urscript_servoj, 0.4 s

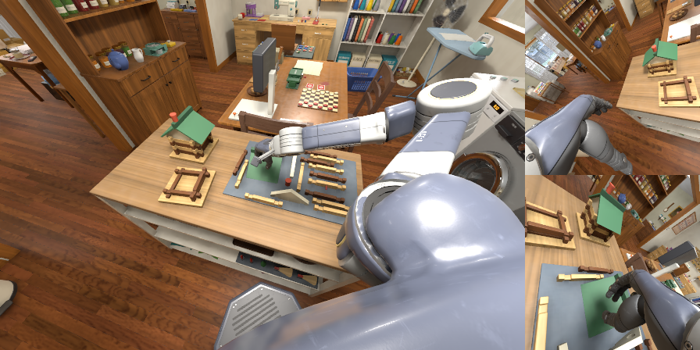R joints 63 98 -113 110 47 -42 64, 506 -264 140, 8 -8 -99, 99 11 7, 23, tips 15 28 125, 24 65 126, 7 66 126, -10 40 66, -21 39 59. L joints 61 94 -41 97 78 -107 30, 465 305 428, 0 0 -100, -100 0 0, 96, tips 15 12 123, 21 -106 124, 4 -106 125, -13 -107 122, -28 -104 102. Torso joints 632. Base. Head -28 51. Camera 100 -36 647, 55 -30 -78, -47 -88 0
servoj([1.1021, 1.7188, -1.9732, 1.9182, 0.8187, -0.7400, 1.1226]) # right
rq_move(194) # right
set_thumb([0.015, 0.028, 0.125]) # right
set_index([0.024, 0.065, 0.126]) # right
set_middle([0.007, 0.066, 0.126]) # right
set_ring([-0.010, 0.040, 0.066]) # right
set_little([-0.021, 0.039, 0.059]) # right
servoj([1.0620, 1.6404, -0.7166, 1.6970, 1.3599, -1.8731, 0.5193]) # left
rq_move(0) # left
set_thumb([0.015, 0.012, 0.123]) # left
set_index([0.021, -0.106, 0.124]) # left
set_middle([0.004, -0.106, 0.125]) # left
set_ring([-0.013, -0.107, 0.122]) # left
set_little([-0.028, -0.104, 0.102]) # left
set_torso([0.632])
set_base([0.000, 0.000, 0.0000])
set_head([-0.4929, 0.8947])

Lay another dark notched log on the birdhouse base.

servoj([1.2895, 1.7304, -1.9826, 1.9951, 0.7343, -0.8748, 1.2819]) # right
rq_move(192) # right
set_thumb([0.014, 0.028, 0.125]) # right
set_middle([0.006, 0.066, 0.126]) # right
servoj([1.0606, 1.6437, -0.7158, 1.6929, 1.3608, -1.8742, 0.5183]) # left
set_torso([0.630])
set_base([0.000, 0.000, -0.0001])
set_head([-0.4908, 0.8934])
